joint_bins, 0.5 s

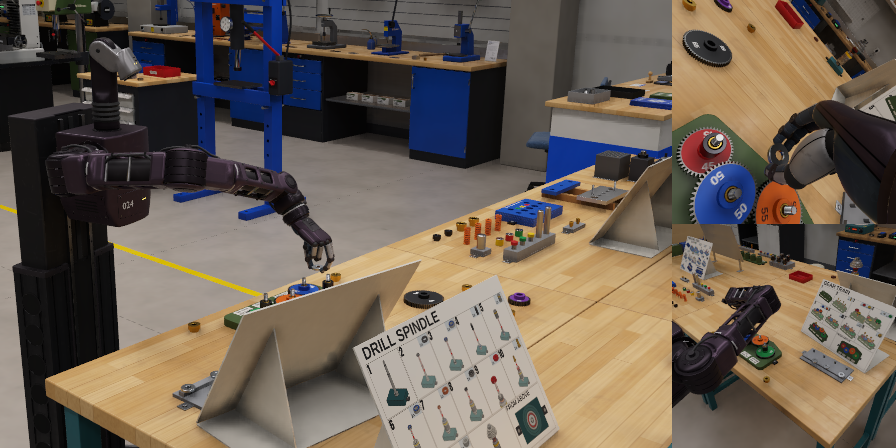R joints 99 3 -112 79 -115 68 -88, 579 80 984, 0 0 -100, 99 -10 0, 22, tips 13 21 104, 20 55 105, 5 56 105, -9 35 47, -18 35 43. Torso joints 691. Base. Camera 1416 -1662 1671, -40 87 -29, 91 42 2

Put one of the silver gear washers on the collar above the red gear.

101 99 151 86 111 137 108 22 128 128 128 128 128 128 128 128 128 128 128 128 128 128 128 127 128 128 128
